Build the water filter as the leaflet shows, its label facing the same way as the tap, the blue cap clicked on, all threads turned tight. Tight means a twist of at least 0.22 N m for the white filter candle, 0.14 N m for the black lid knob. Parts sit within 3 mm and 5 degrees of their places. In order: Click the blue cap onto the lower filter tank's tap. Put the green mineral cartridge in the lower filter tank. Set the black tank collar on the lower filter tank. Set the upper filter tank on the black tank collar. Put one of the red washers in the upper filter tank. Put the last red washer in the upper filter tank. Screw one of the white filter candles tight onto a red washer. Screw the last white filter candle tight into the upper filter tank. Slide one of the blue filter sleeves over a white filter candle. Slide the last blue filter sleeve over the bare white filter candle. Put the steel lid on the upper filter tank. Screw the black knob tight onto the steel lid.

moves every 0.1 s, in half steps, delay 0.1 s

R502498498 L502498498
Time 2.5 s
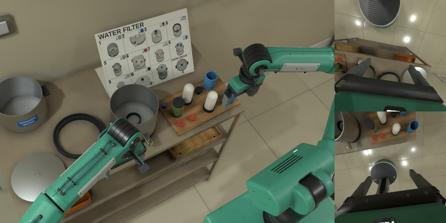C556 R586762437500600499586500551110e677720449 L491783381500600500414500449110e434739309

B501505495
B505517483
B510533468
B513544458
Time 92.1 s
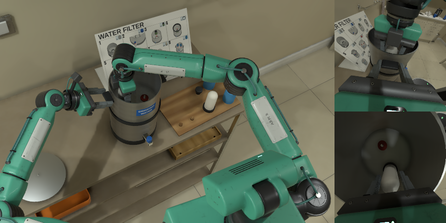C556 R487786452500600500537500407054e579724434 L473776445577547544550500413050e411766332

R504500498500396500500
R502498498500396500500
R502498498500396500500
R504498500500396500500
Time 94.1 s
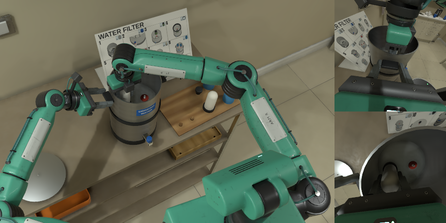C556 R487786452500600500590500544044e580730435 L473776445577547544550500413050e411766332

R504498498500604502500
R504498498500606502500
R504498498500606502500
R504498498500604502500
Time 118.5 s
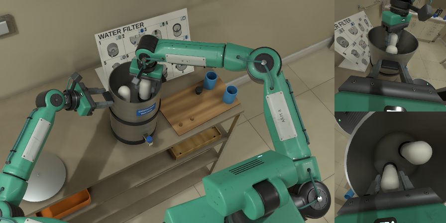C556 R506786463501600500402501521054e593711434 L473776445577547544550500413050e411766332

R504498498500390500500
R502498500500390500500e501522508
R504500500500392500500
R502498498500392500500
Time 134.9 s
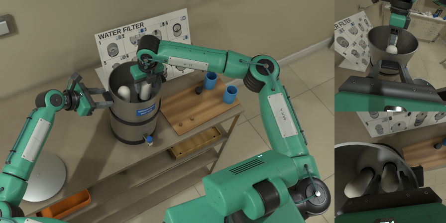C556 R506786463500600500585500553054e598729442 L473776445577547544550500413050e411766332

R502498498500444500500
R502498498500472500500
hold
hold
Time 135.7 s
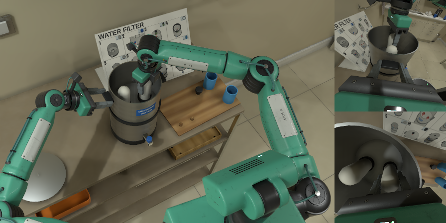C556 R506786463500600500561500579043e598731442 L473776445577547544550500413050e411766332

R502498498500508500490
R502498498500544500490e494490495
R502498498500584500500
R504498498500604500500
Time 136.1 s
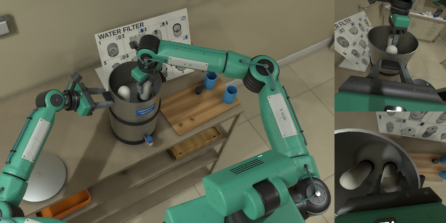C556 R506786463500600500577500564043e598730442 L473776445577547544550500413050e411766332

R504498498500608500500
R504498498502608500500
R504498498502608500500
R504498498502608500500
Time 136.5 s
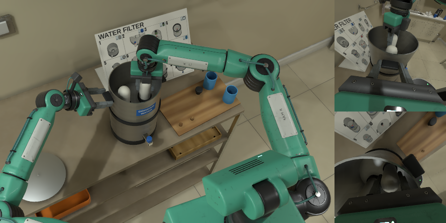C556 R506786463500600500600500491043e598727441 L473776445577547544550500413050e411766332

R504498498502608500500e492488495
R504498498502608500500
R504496498502608500500
R504496498502608500500e495484493
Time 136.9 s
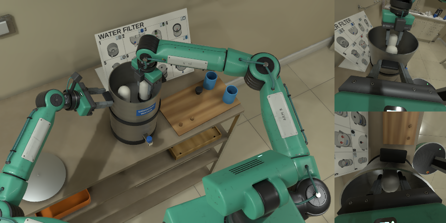C556 R506786463500600499563499422043e597725440 L473776445577547544550500413050e411766332

R504496498502608500500
R504496498502608500500
R504496498502608500500
R504496498502608500500e493480491
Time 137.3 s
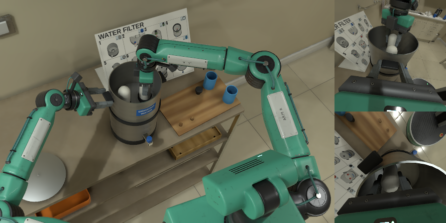C556 R506786463500600499489499401043e597721439 L473776445577547544549500413050e411766332

R504496498502608500500
R504496496502608500500
R504496496502606500500
R504496496502608500500
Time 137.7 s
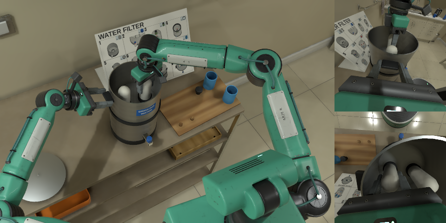C556 R506786463500600499428499431043e596717438 L473776445577547544549500413050e411766332

R502496496502608500500e487478487
R502496496502608500500
R502494496502606500500
R502494496502604500500
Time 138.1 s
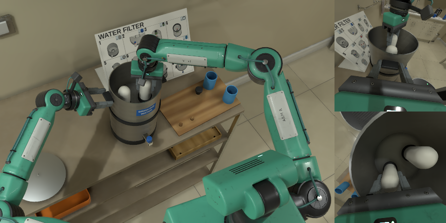C556 R506787463500600499401500512043e595713436 L473776445577546544549500413050e411766332

R500494496502596500500
R500494496502570500500
R500494498502546500500
R500494498502532500500
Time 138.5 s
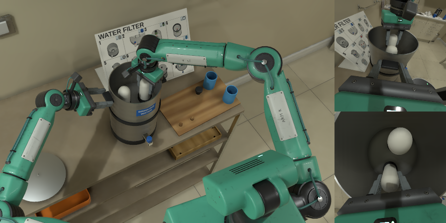C556 R507787463500600499423500564043e594709434 L473776445577546544549500413050e411766332

R500494498502526500500
R500494498502516500500
hold
hold
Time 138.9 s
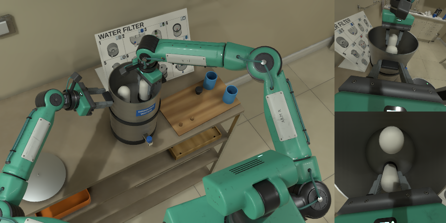C556 R506787463500600500435500576043e593708433 L473776445577546543549500413050e411766332

R504494500
L506498501
R506494501
hold
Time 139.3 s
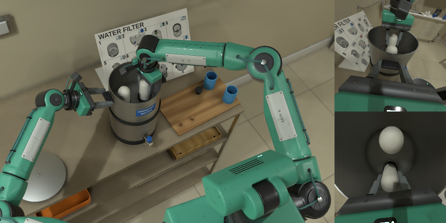C556 R507787463500600500435500576043e593708433 L473776445577546543549500413050e411766332

R504494500
hold
hold
hold
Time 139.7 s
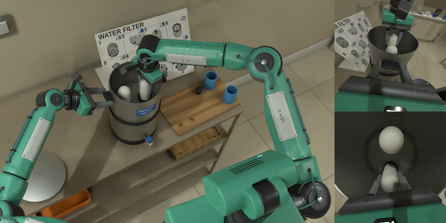C556 R507787463500600500435500576043e593708433 L473776445577547543549500413050e411766332

hold
R502492500
hold
hold
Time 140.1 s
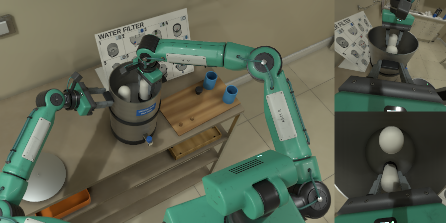C556 R507787463500600500435500576043e593708433 L473776446577547544549500413050e411766332

R504492498
hold
hold
R502492498 L504498496
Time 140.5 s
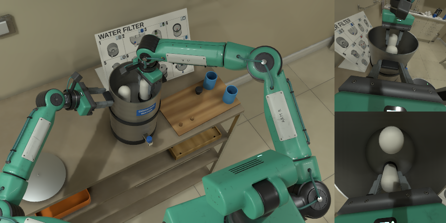C556 R507787463500600500435500576043e593708433 L473776446577546544549500413050e411766332

hold
L505498494
hold
hold
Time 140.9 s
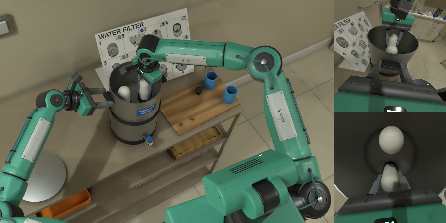C556 R507787463500600500434500575043e593708433 L473776445577546544550500413050e411766332

hold
hold
R502492498500504500511
hold
